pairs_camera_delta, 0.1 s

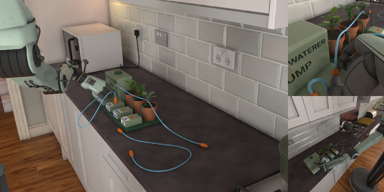R -191 -5 1770, 44 57 70, 75 19 -63, 2, tips 22 41 129, 25 69 131, 8 54 75, -14 52 67. Base. Camera 711, -6 -92 -38

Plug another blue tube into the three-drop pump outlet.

position x=+0 y=+4 z=+1 rotation rx=-0.4 ry=-0.1 rz=+0.1 grip=-1 thumb thumb_x=+3 thumb_y=+21 thumb_z=-11 index index_x=+3 index_y=-20 index_z=-13 middle middle_x=+0 middle_y=+0 middle_z=+0 ring ring_x=+0 ring_y=-1 ring_z=+0 | base forward=+0 left=+0 turn_left=+0.0
